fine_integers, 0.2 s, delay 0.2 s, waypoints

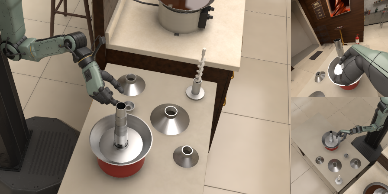R 502 -221 266, 75 -3 -66, -4 -100 0, 28, tips 19 23 149, 20 88 150, 8 53 89, -13 48 80. Camera 631 -1230 1464, -2 65 -76, 100 8 5
50171,-22133,26649,28417,-564,12916,2760,1905,2347,14855,1976,8762,15026,800,5272,8917,-1347,4838,7952

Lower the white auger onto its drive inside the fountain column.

56922,-14935,28409,28575,1050,13918,2593,2006,2474,14855,1879,8696,15006,802,5270,8976,-1347,4840,8017
